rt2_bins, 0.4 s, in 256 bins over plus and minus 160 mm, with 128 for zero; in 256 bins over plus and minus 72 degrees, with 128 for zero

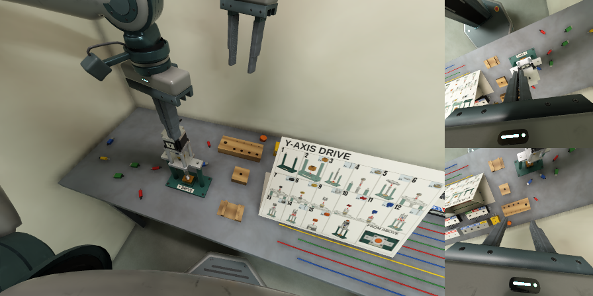R 625 32 1188, -1 0 -100, 57 82 0, 60. L 407 179 1100, 0 0 -100, 38 92 0, 3. Base. Head 9 50. Camera 132 13 1398, 63 10 -77, 15 -99 0

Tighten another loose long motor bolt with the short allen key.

0 128 128 128 128 128 128 135 129 128 128 128 129 39 254 128 128 128 128 128
